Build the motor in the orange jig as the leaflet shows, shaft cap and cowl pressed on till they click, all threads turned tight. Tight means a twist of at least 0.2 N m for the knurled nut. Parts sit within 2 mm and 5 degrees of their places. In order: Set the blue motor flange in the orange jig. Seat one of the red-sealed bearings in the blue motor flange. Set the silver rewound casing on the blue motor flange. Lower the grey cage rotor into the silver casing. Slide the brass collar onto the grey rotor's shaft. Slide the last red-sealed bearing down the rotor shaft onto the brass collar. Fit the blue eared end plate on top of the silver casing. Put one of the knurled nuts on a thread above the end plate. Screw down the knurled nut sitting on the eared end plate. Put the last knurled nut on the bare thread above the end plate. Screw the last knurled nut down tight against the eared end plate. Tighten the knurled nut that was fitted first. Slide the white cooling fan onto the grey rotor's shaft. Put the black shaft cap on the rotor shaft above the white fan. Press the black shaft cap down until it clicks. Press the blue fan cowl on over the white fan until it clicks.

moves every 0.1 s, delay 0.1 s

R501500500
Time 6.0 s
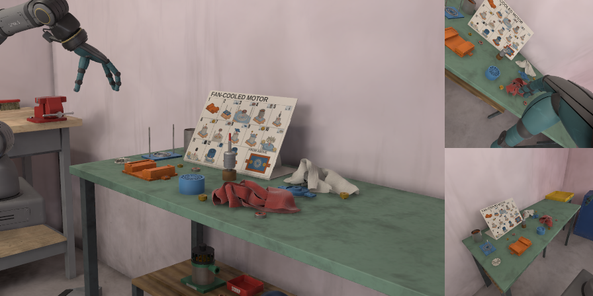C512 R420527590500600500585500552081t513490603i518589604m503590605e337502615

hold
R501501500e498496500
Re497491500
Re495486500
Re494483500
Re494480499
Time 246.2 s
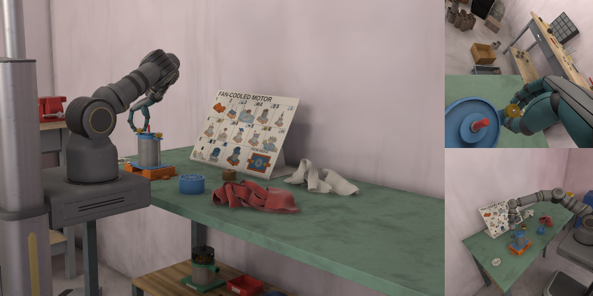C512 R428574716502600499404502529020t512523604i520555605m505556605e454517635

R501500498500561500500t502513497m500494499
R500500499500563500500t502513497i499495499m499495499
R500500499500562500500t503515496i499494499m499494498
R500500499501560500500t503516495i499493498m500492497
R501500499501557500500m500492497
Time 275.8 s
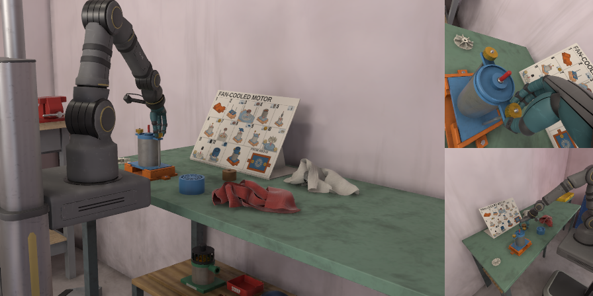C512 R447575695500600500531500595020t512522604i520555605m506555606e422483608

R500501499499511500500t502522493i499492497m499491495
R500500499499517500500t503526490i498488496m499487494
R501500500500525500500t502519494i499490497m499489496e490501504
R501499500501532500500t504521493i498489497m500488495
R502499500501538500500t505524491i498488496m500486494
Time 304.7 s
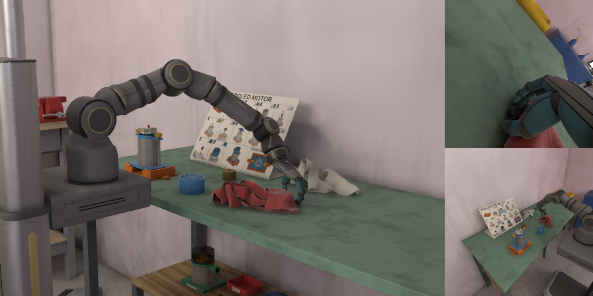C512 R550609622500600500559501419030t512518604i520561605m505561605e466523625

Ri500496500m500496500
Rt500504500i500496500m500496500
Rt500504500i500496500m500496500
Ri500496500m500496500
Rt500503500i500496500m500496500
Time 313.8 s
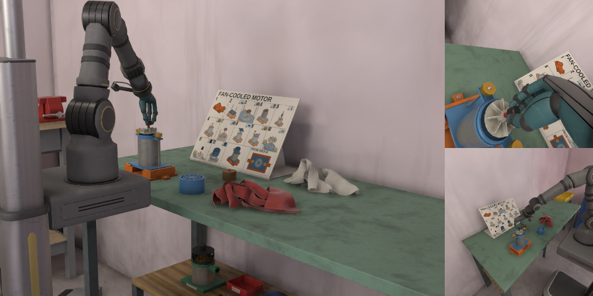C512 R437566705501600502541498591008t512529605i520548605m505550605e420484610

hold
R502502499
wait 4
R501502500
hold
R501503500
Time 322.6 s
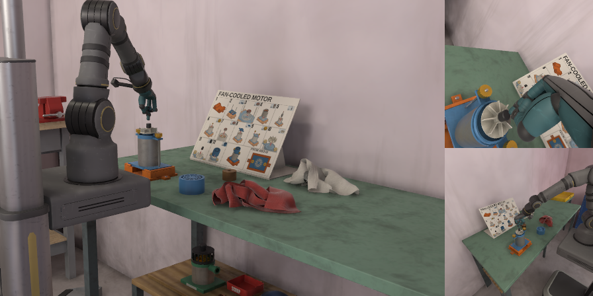C512 R438563705501600501541499591000t519537567i515540604m505536563e420483609

R502511499499500501500
R501511500
R501513499
R501515499
R500515498
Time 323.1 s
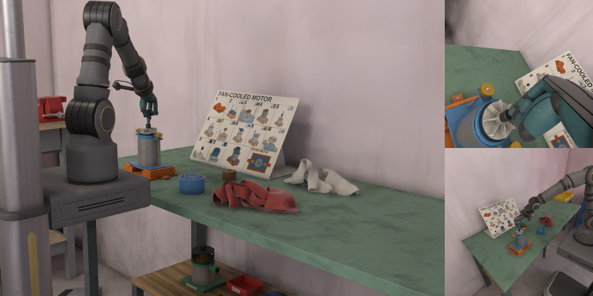C512 R438565706500600501541499591000t518537567i515537603m505536563e421484611

R500515497i499505502
hold
R500514497i498507503
R500509497i499506502
R500504497i499507502
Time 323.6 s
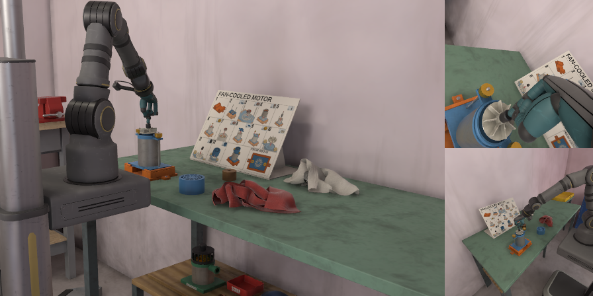C512 R438566706499600502541499591000t518537567i515536603m505536563e421484611

R501497498i498509503
R501491498i498509503
R501485499i498507502
R501483499i500501500
R501487499i501496499
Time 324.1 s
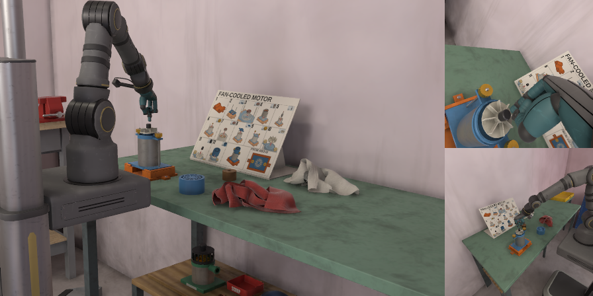C512 R438562705500600500541501591000t518537567i514545606m505536563e421484609

hold
hold
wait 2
Rt500500503i499503501
Rt498496518i498522503m500504510
Rt496478533i499546499m499523530
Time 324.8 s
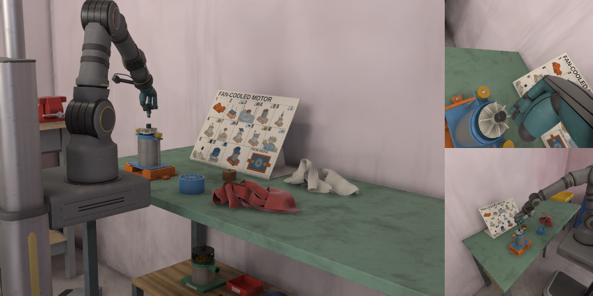C512 R438560705500600500541501591000t518537568i514541605m505536563e420483608

Rt496453529i502558488m498555532
Rt495438505i505548483m499566516
Rt498454492i503527485m500548500
Rt499474486i503512489m500526492
Rt501489491
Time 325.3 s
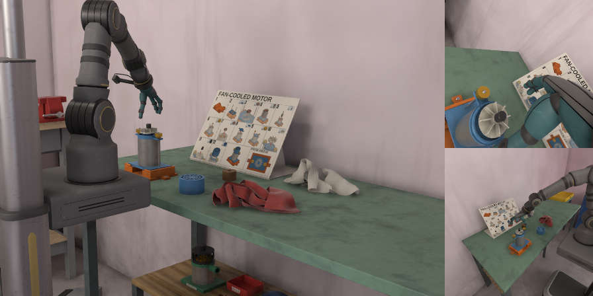C512 R438560705500600500541501591081t512480598i516604595m503600595e420483608

hold
R505501498500499500500t501505505i500494506m500494506
R511505494500497500500t500512509i500489509m500489509
R521510487500494500500i500489509m500488509
R530515480500491500500t500508505i500494504m500494504
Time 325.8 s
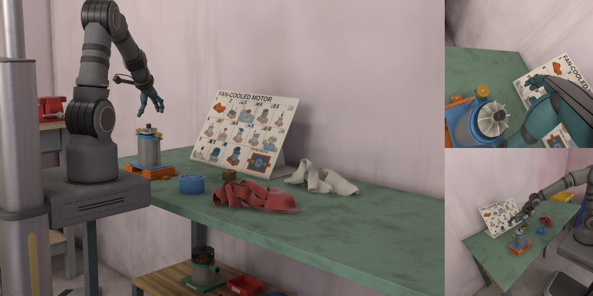C512 R439561705500600500540501592081t513474594i518604595m503605596e421483608

R537519475500489500500i500495503m500495503
R540520473500489500500t500503502
R537518476500490500500t500498500i500496502m500498501
R529514481500492500500t500503500i500491503m500495501
R519509488501494500500t500498499i500499500m500499500
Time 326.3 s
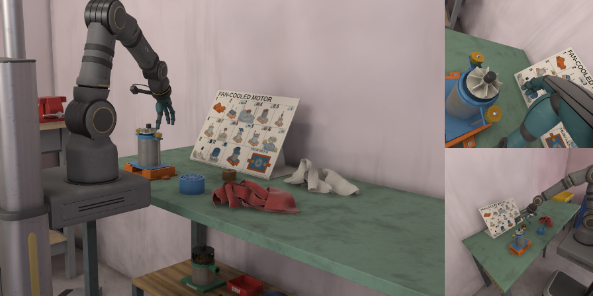C512 R453568695500600499526501597081t513482600i518595601m503596602e425483605

Rt500501500i500502499m500501500
R504502497
hold
Ri500501500
hold
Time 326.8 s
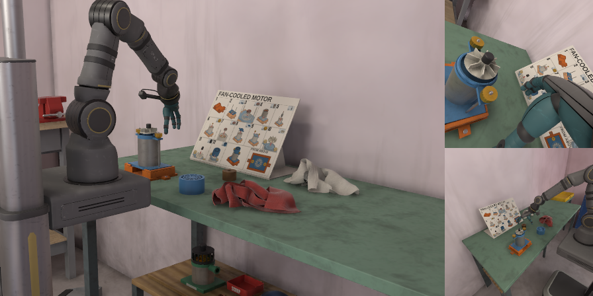C512 R458571692500600500521500598081t513483600i518595601m503596602e427483605

B499499500
B494493500
B483482501
R501498497500500500500 B473471502
B467465502
B467465501
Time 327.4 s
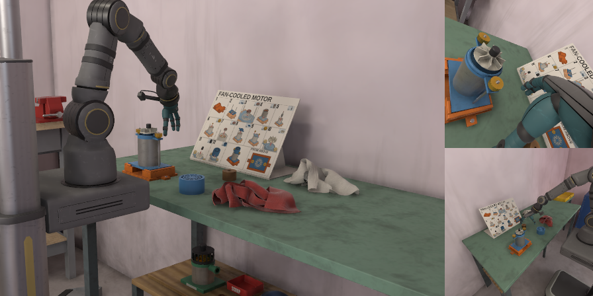C512 R458571683500600500521500598081t513483600i518595601m503596602e427483595

B473471501
B483482501
hold
hold
hold
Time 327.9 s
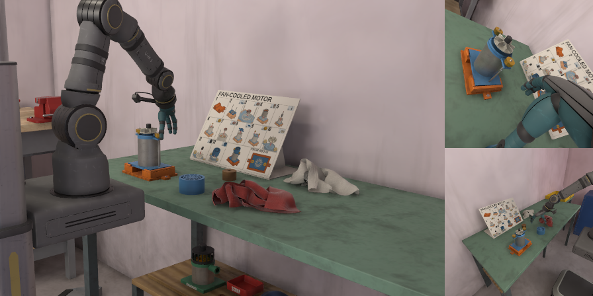C512 R457570665500600500520500598081t513483600i518595601m503596602e427483578

hold
hold
hold
hold
R507507495500498500500
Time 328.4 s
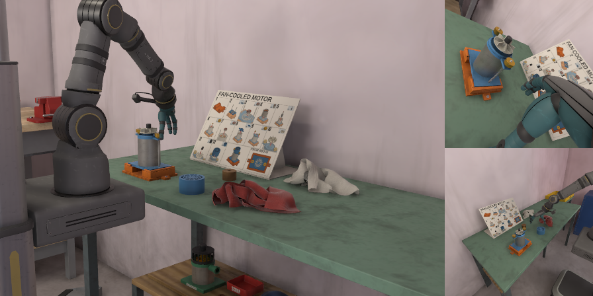C512 R457571666500600500520500598081t513483600i518595601m503596602e427483578

R515516490500496500500
R526529483500493500500
R534538478500490500500
R539543474500489500500
R539543474501488500500
